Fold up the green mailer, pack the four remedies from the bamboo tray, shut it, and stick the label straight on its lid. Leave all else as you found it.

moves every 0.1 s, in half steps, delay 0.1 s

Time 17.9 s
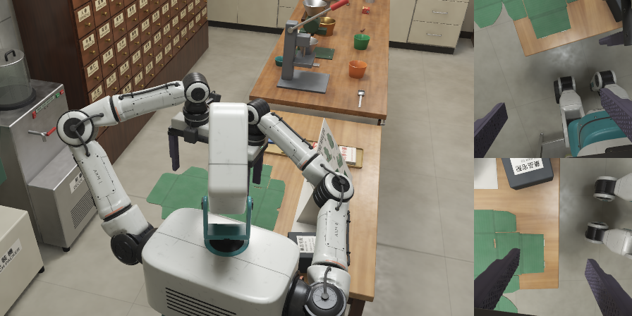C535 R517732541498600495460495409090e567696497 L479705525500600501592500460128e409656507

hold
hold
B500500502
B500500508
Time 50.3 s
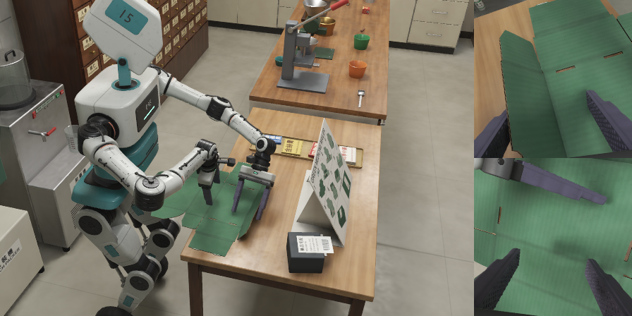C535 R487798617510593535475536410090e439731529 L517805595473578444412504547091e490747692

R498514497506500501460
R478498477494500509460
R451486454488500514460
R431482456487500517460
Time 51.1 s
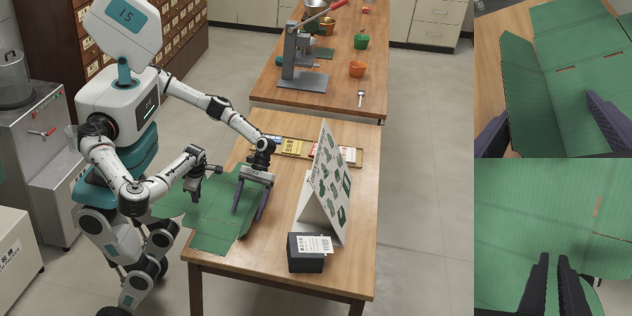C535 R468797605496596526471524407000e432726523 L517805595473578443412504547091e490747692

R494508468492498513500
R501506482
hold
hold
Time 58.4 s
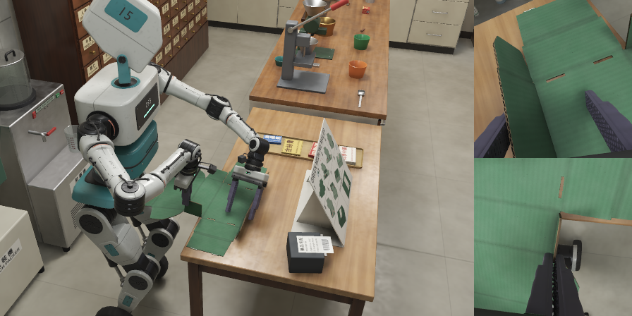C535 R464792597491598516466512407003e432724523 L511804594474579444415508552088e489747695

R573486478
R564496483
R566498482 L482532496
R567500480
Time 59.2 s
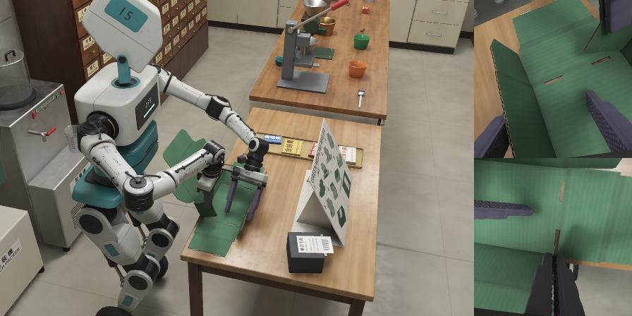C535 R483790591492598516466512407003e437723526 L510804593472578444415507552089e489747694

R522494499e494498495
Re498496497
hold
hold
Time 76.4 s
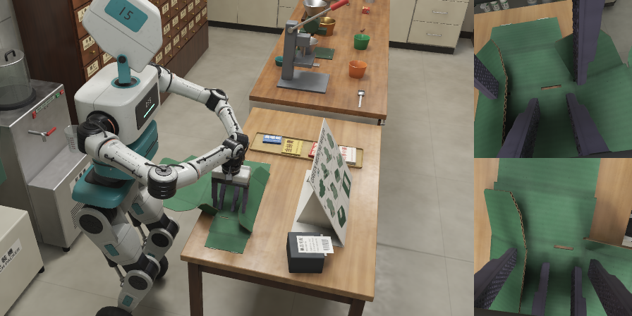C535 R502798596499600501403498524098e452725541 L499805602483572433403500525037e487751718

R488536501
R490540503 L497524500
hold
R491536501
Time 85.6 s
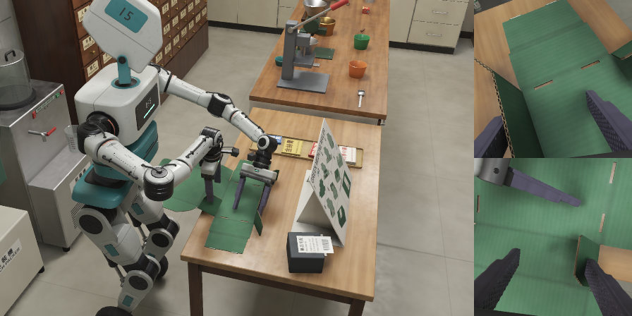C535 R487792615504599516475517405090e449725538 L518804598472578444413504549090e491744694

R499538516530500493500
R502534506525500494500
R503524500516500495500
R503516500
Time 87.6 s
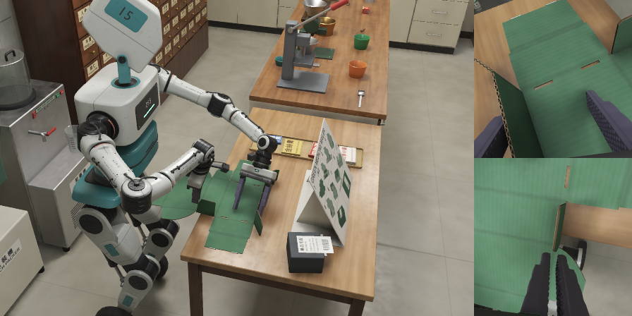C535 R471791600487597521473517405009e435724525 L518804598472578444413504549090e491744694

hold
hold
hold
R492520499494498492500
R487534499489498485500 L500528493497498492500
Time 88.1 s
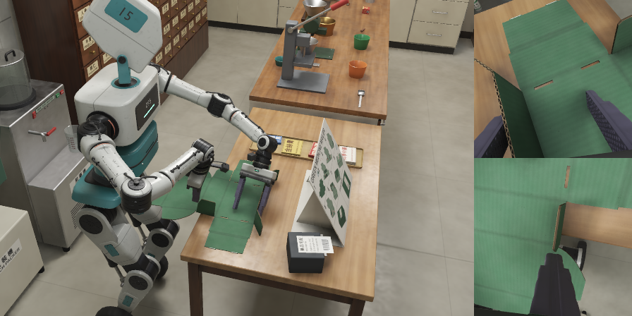C535 R471791600488597521473517405000e435724525 L518804598472578444413504549090e491744695

R498524497492500489500
R514506495 L500530493
R521494495
R527486493
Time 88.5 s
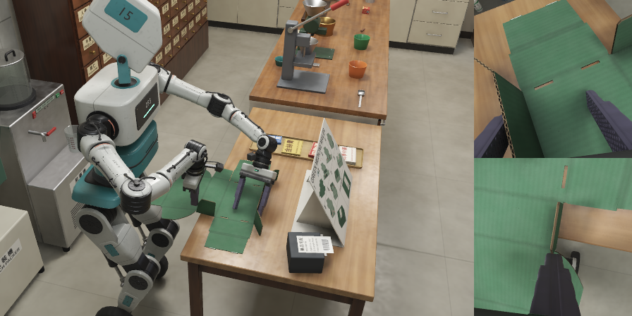C535 R470795600495599515475514404000e435725525 L518804598472578444413505549090e491744695

R533482491
R539480489
R543484488
R548490487
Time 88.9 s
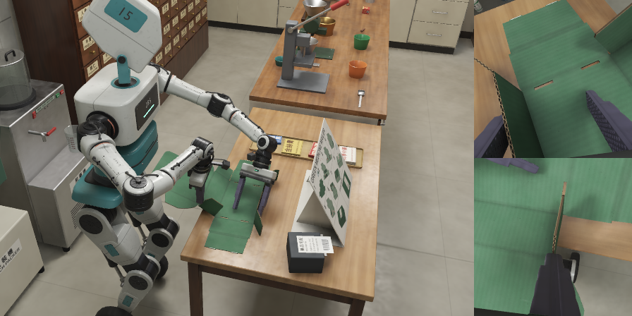C535 R477790598495599516475514404000e437723527 L518804598472578444413505549090e491744695

R551496485
R553500484
R553504484
R553508484
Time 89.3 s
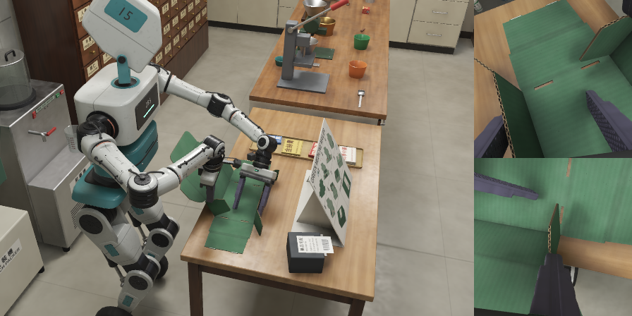C535 R485788596495599516475514404000e440723529 L518804598472578444413505549090e491744695

R549510486
R539510489
R522508493
hold
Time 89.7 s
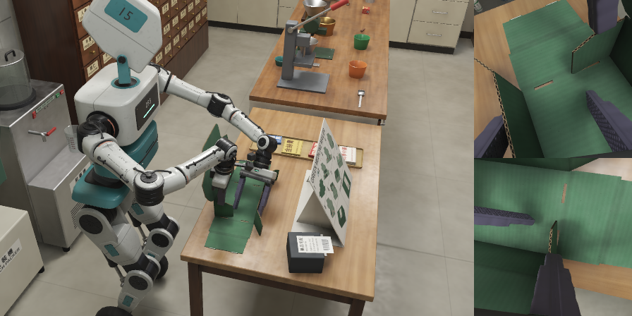C535 R495789594495599515475514404000e444723532 L518804598472578444413505549090e491744695

hold
hold
L502524499
L514492522
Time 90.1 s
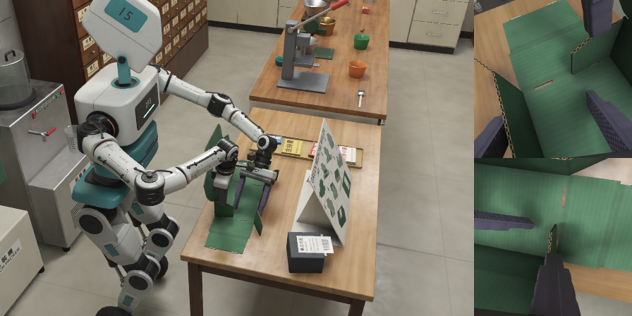C535 R496789594495599515475514404000e444723532 L518804598472578444413505549090e491744695

R503502498 L528456552
L538420569498498494500
R501502502500498500500 L535412571498498497489e513456565
L530422575491496504500
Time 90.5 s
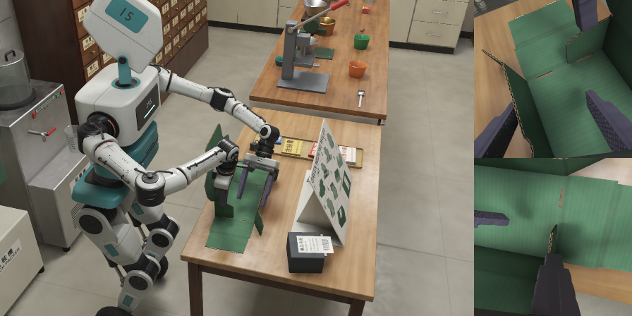C535 R496789593495599515475514404000e444723532 L523795608475579444413507548090e493741705

R500504500 L521436583483492510478
L508462598479490513500
L496484610479490513483
L491496613481490514500e454518606
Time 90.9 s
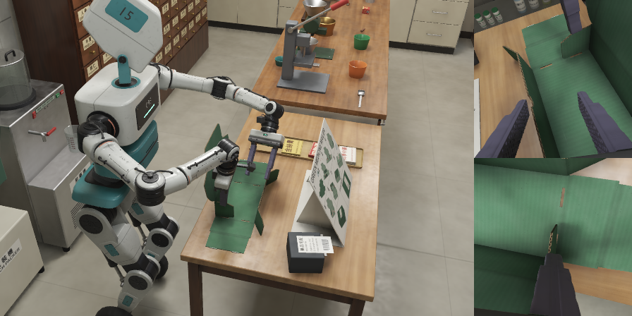C535 R496789593495599516476514404000e444723532 L527781627475571434410508542068e491738724

L488498613481490514488
L487498611479490513500
L480498609479492513496
L456502592479492513500
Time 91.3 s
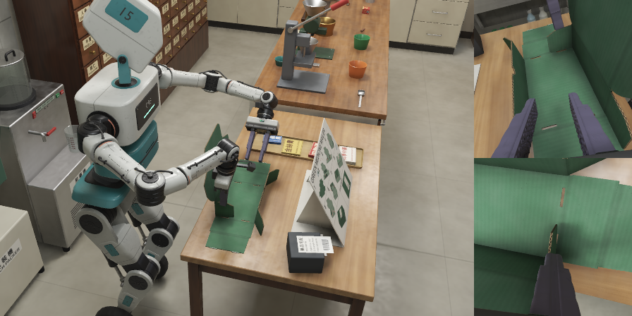C535 R496789593495599516476514404000e444723532 L525780655476556421405505532040e476743751

L426506572481490511500e417494586
L405508552484492512500e413474584
L402510532486494508500
L434522484490498497500
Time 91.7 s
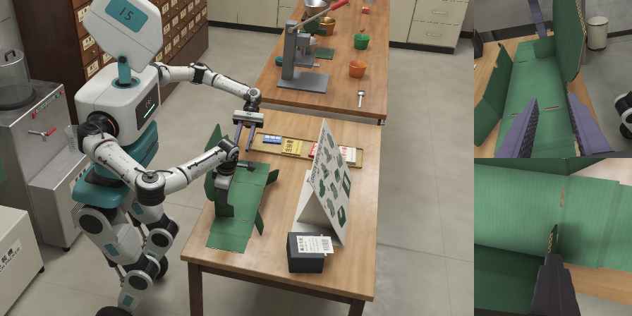C535 R496789593495599516476514404000e444723532 L507781670478543412403501525040e457738769

L471532437493500488500
L486538416497502485500
L487538415497502482500
L487536418497500482500
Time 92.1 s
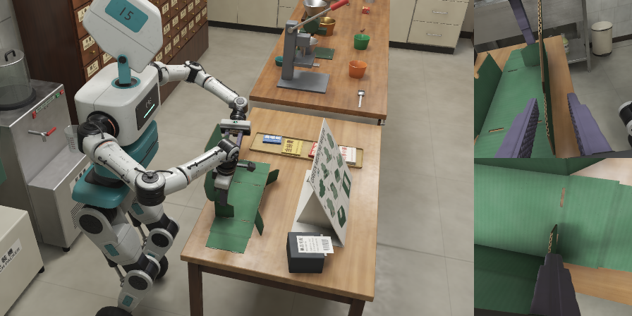C535 R496789593495599516476514404000e444723532 L500788657482540410404511525040e458745765

L488536422495498484480e516534471
L492526441e515524477
L497514465500500497460
L499506486
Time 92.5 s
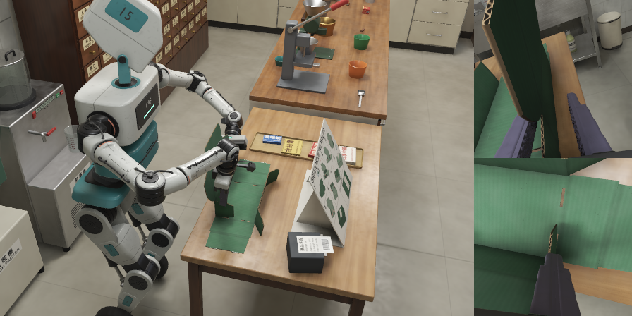C535 R496789593495599516476514404000e444723532 L497794642486539409405520524040e461751760

L500502497
hold
R499504498
hold
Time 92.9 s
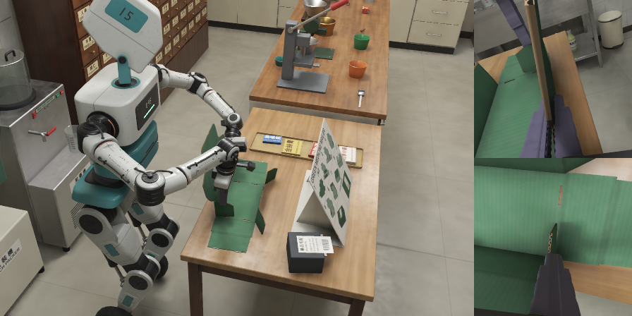C535 R496789594495599516476514404000e444723532 L498795641486540409405520523004e461751760

hold
hold
R512492496 L509504499506502518500
R523476491499506498500e510480507 L516504495510504537500
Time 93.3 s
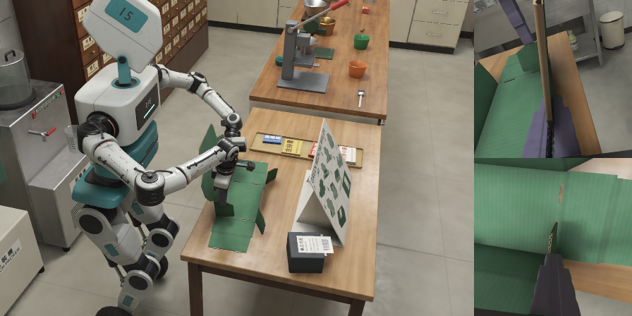C535 R496788593495599516476514404000e444723532 L498795641484540410404514523003e462752759

R551468478499524498500 L514506495508504529500
R578468461498544497511 L504508499504500512500
R593480462498554497500
R600494467495554496534
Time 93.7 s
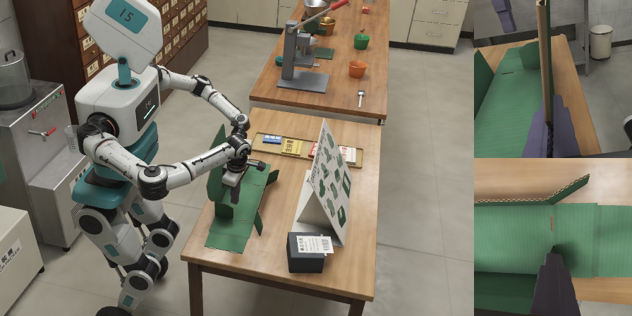C535 R509782587500599515454514412000e446719534 L500794640478540411403501525003e466753755

R603502472495554496500e538490549
R604504473496554495540e543488558
R604512473495554494533
R596526475495556494500
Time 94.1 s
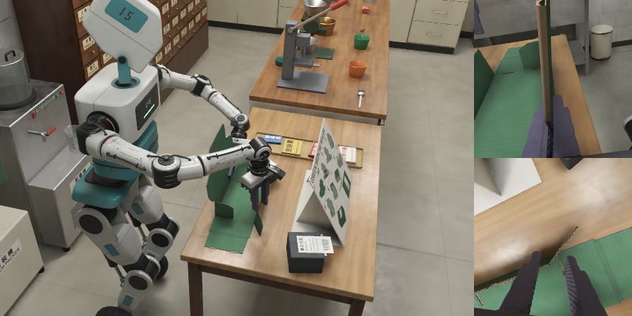C535 R534783580508599510420513442045e458718550 L500794640478540411403501525003e466752755

R564558486495556494500
R528584494494550495500
R510562500496530495500
hold
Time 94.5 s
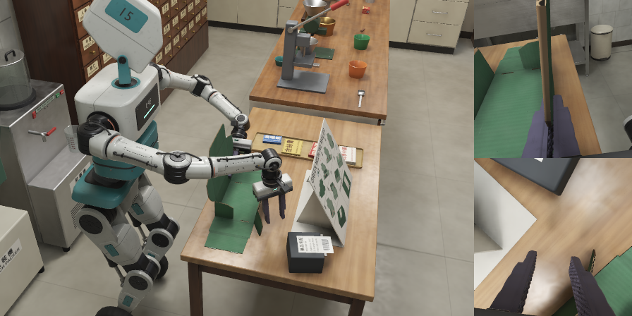C535 R543796578513599504405513471045e461723558 L500794640478540411403501525003e466752755

R500502500500502500500
R501502502500500500500
hold
R495506496500500503500
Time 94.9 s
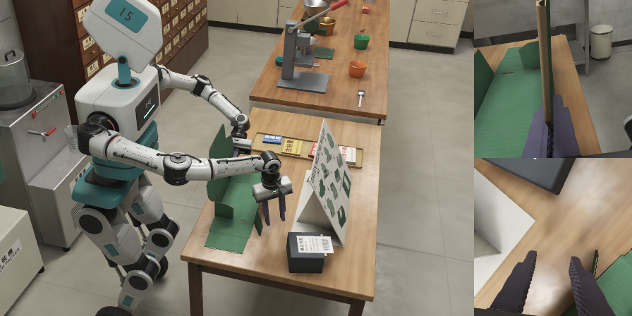C535 R543796578514599504405514472045e461724558 L500794640478540411403501525003e466752755

R474536482501504514500
R454564474503508525500
R441548486511520525500
R429530498515532521500e475514449 L501510502
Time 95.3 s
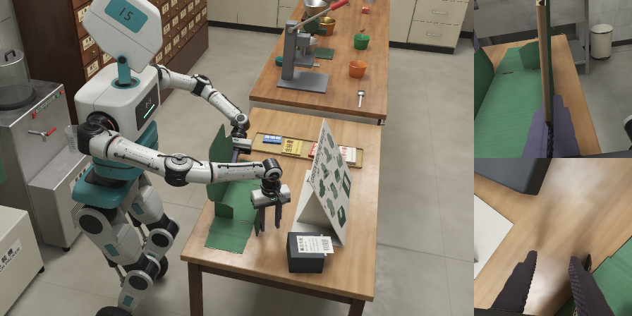C535 R535802575500600508402502481044e461727559 L500794640478540411403502525003e466752755

R431526508516540515500
R436528517514544509500
R450526534516544508500
R471524546515544507500
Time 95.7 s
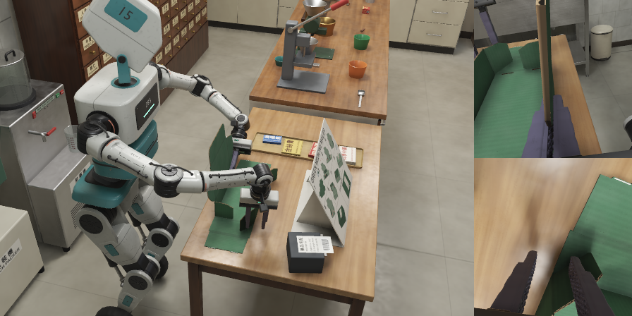C535 R522804579496598520401493514045e453730545 L500794641477540411403501525003e466752755

R497508557504550509500
R511498549488558514500
R517500544479564518500e539482560
R519502536477568517500e542482568
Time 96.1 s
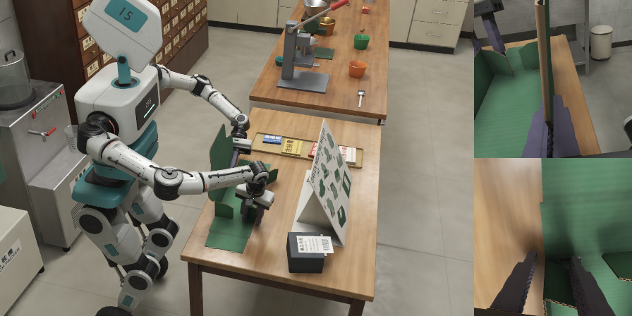C535 R523805590495599516417487555045e457729551 L500794640478540411403501524003e466752755

R518502524478572514500e530488562
R516502515481574509500e524492549
R510502507489554505500
hold
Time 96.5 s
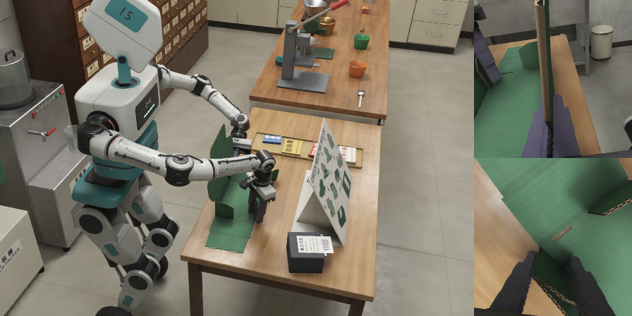C535 R526805594493600506452491587045e462728561 L500794640478540411403501524003e466752755

R496500491508464494500
R486498478521416487500
R479498461527404483500
R478496449527412480500
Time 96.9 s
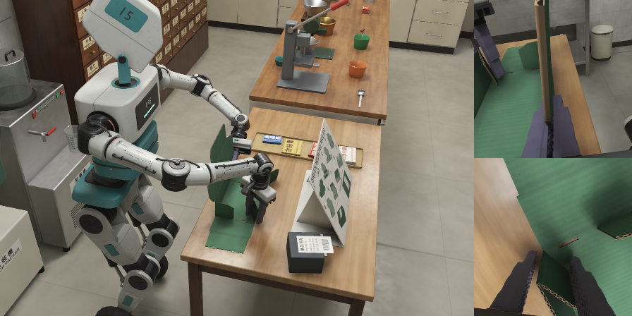C535 R523805589495599515418488557045e457730551 L500794640478540411403501524003e466752755

R474486437522418479500e452502424
R470476432515422479470e453490433 L500508500
R463464433509428479500 L500502500498500501500
R454458437503432478460 L501498502497500502500
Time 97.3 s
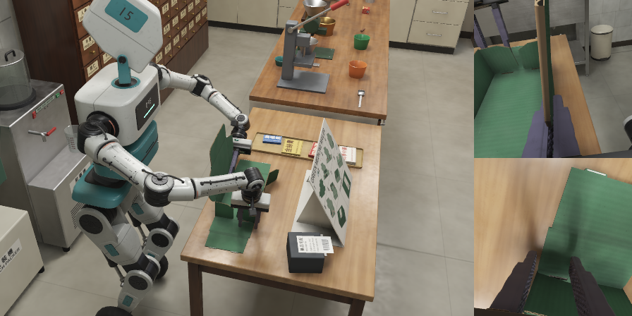C535 R518801576499597525400497506045e449729539 L500795640478540411403501524003e466752755

R448462436501434474460 L501494504495500504500
R448472432501434474460 L502492503492500503500
R447488427501434477476 L501492502492500503500
R450500425501434477500 L501496502494498502500
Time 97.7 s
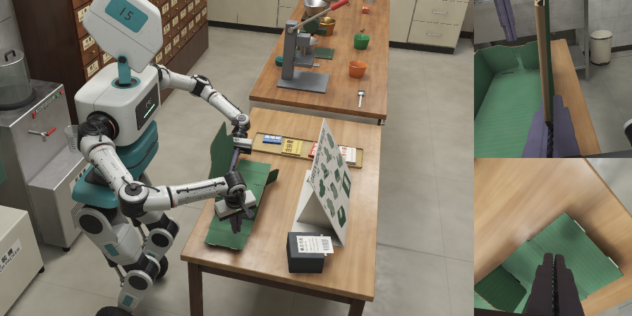C535 R506793561505596527412516456000e433727524 L500793641477536410403501525003e465753755

R451512427501434477500e432498465
R454528434502434476500e441502474 L500498500
R470556460502434476500e463516487 L500498500500500503500
R489574485501438477500
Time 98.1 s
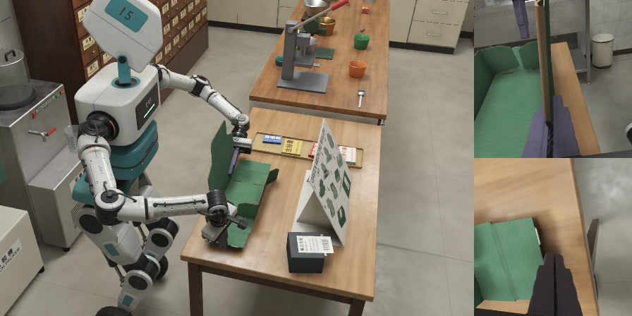C535 R496798546508595531448531420000e418727516 L500793641478535409403501524003e464753756

R499552498501462487500
R500516500499488496500
hold
R500500500
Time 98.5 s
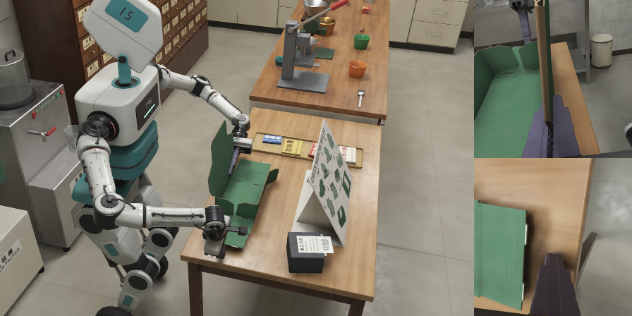C535 R495806546508594533471534411000e416731516 L500793641477535409403500524003e465753756

hold
hold
R500500500
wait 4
R498498501
hold
hold
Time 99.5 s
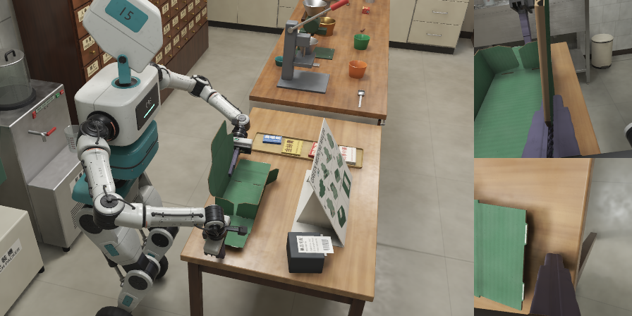C535 R495806546508594533470534411000e416731516 L500793641477535409403500524003e465753756

hold
R508498524
R514492547503500500500
R512474543513500498500
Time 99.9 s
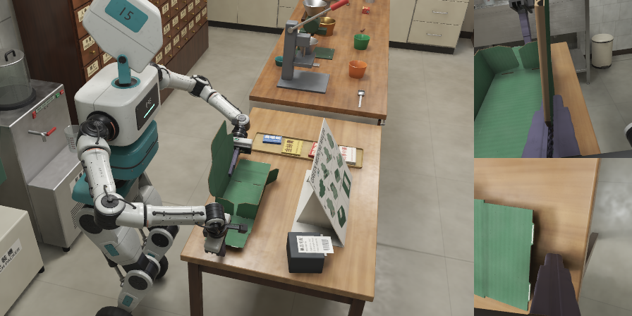C535 R497805551508594534470535411000e418731517 L500793641477535409403500524003e465753756

R507454527525500494540
R507438530533500491540 L499500496500500500500
R508432541536498491540 L498502494503500500500
R511436552536498491540 L498502494503500500500
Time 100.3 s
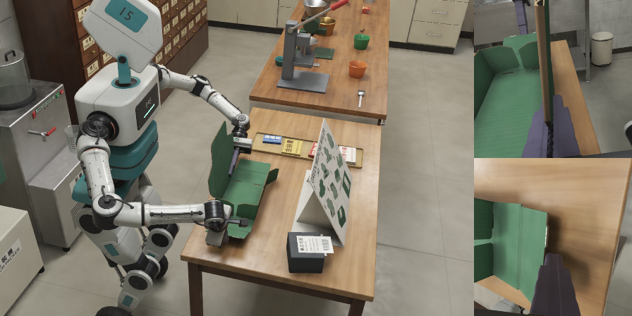C535 R499793558513583553473555421010e415731516 L500793642478537410403500524003e465753756

R514446559536500491540e497504500 L498504494503500500500
R513464565536500491540e498510501 L498510494504502499500
R515484568536500491525 L498512494504502499500
R518502571530500493500
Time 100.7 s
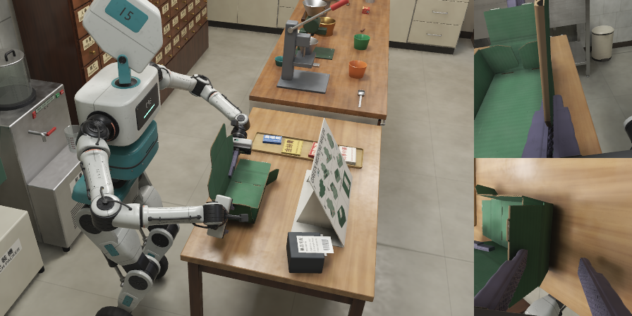C535 R502784572518565574478576439075e415734516 L500795641478540411403501524003e466752755

R516516573519500496500
R515520571510500497500
R516518565 L497508500
R521514559498500501500e529506516
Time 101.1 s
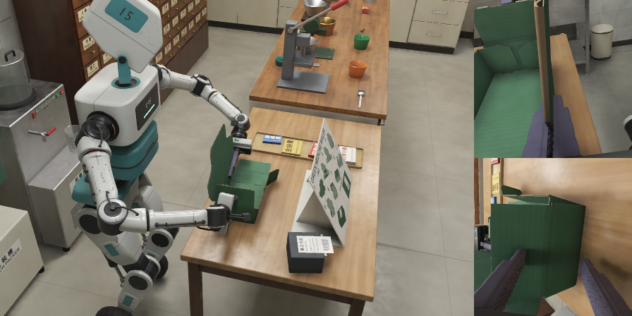C535 R505788587520557580480582446075e419740520 L500795641478540411403501524003e466752755

R524510549494500502500e533496515
R519506536481498501500
R507508522468496504468
R500514507464496504500
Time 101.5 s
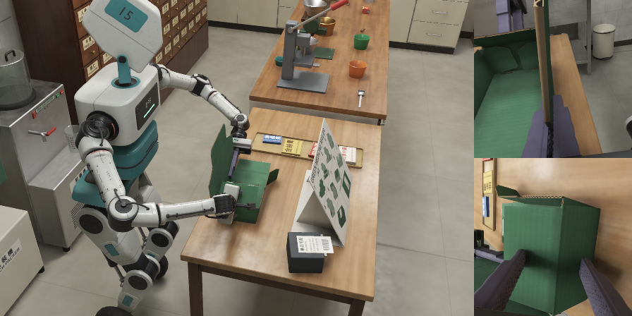C535 R509789595518565574479576438075e424739522 L500795640479540411403501523003e466752755

R496520495464496504500
R496524491462496506500 L497508500
R496524488465496506500
R496516491478496504500
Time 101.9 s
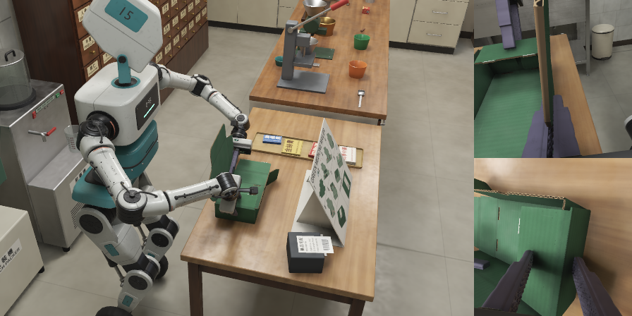C535 R508793594514583554479555419046e431733524 L500795640478540411403501524003e466752755

R498508494492498503500
hold
R498508497498500501500
hold
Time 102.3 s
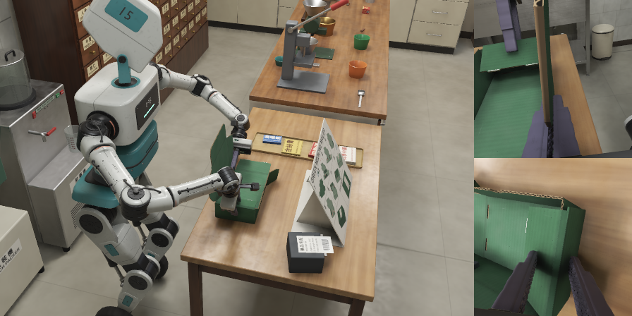C535 R508794594513586549479551416043e433731525 L500795640478540411403501524003e466752755

hold
R496514498485500506500
R497522500470500510500
R501526502463500510500e550474535
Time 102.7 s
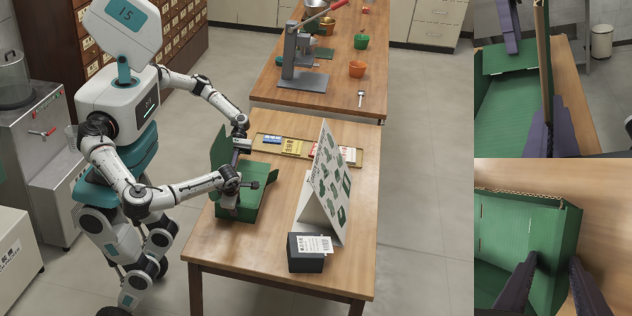C535 R508796594510591539478541411043e437730528 L500795640478540411403501524003e466752755

R501528502463500510500e552474541
R502528499463500510500
R502528499464500509500
R500522497469500508500
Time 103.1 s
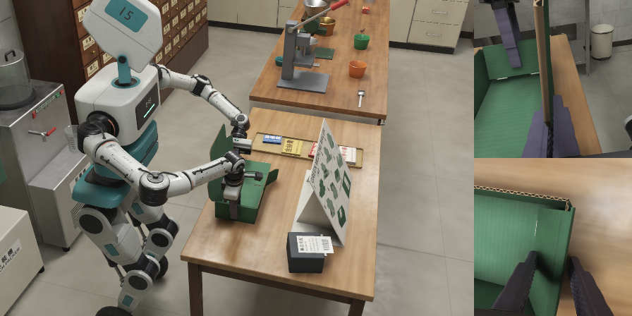C535 R508802594503599513476513404043e449725538 L500795640478540411403501524003e466752755

R499516496473500507479
R497508490485500503500
R497502485496500501460
R498500484499500498460
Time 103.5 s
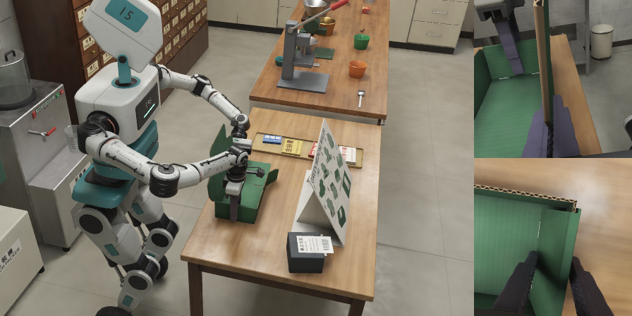C535 R507804592500600500476500403043e452724542 L500795640478540411403501525003e466752755

R498498487500500500460
R501498487498500501473
hold
hold
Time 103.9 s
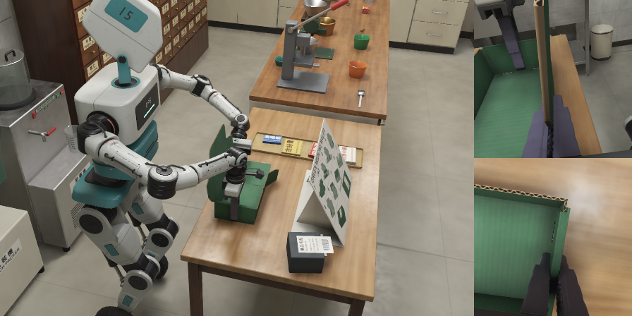C535 R507803591500600500476500403009e452724541 L500795640478540411403501524003e466752755

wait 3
R500510500
R500518500
R500526500
R500536500
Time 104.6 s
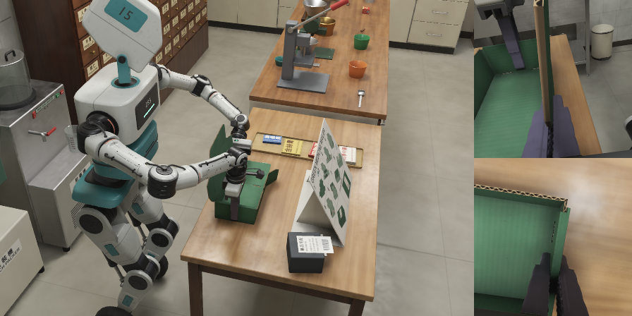C535 R507803591500600500476500403008e452724542 L500795640478540411403501524003e466752755

R500542500
R500546500 L501508504502500503523
R500548500
L504508512505500504500
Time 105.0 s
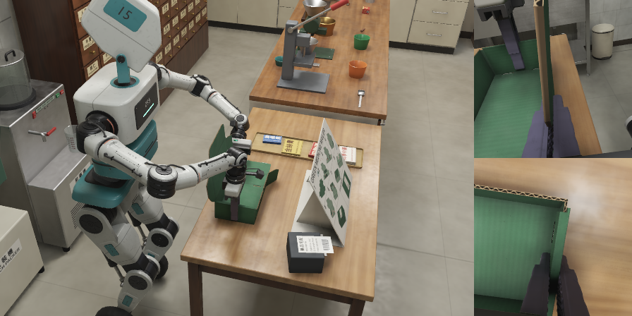C535 R507804591501600499476500403009e452725542 L500795640479540411403502524003e466752755

R497532500 L511508546518500501500
R497520500 L524510587532500496500
R497518500 L529506598535500494500
L527512584536500496500
